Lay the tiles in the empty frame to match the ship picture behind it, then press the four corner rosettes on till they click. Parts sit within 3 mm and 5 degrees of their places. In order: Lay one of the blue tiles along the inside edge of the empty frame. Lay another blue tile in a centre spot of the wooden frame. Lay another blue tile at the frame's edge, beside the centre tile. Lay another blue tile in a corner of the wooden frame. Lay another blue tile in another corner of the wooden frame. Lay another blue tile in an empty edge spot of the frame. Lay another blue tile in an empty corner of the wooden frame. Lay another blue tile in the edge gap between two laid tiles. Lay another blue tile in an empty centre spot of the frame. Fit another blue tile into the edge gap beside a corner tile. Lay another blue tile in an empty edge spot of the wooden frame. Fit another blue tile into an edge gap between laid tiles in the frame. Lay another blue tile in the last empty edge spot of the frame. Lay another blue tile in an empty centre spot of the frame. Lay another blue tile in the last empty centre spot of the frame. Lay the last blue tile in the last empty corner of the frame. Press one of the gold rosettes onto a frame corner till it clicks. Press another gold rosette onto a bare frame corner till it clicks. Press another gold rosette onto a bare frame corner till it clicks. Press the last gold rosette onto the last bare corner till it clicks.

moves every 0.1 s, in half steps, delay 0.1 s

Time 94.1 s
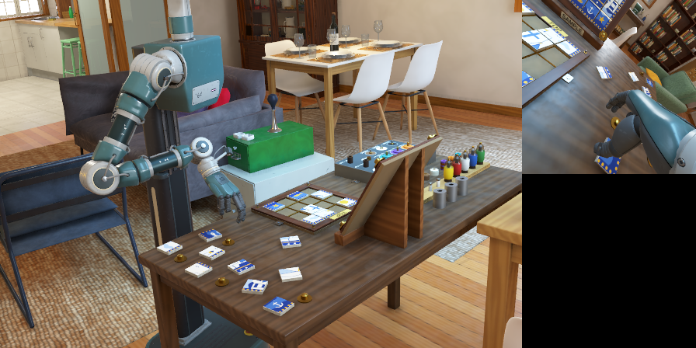C520 R459686683499600500572501430071t515504625i524589625m507590625r490540565l478539559e371636656

R379500439498498501500e442336411
R378500445498496501500e469332415
R385504452
R399508457500498500500
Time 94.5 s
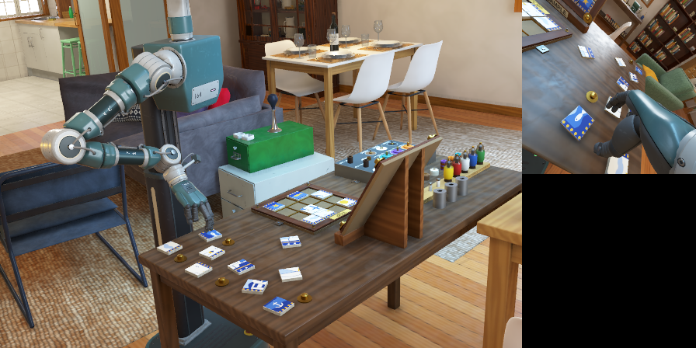C520 R435686669499600500573501431071t515504625i524589625m507590625r490540566l478539560e358604638

R426518468
R451524478
R477520491
R492508498
